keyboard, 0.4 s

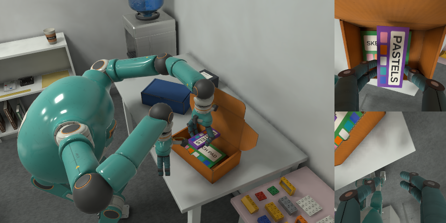R -40 734 625, 0 100 0, -1 0 -100, 42, tips 0 -30 146, 12 29 147, -12 29 146. L 102 737 763, -1 100 1, 62 1 -78, 53, tips 0 36 146, 12 -34 147, -12 -34 146. Base. Camera 855, -3 62 79, 100 4 0

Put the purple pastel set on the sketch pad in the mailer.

R> x1 L> d2 s3 q1 x15
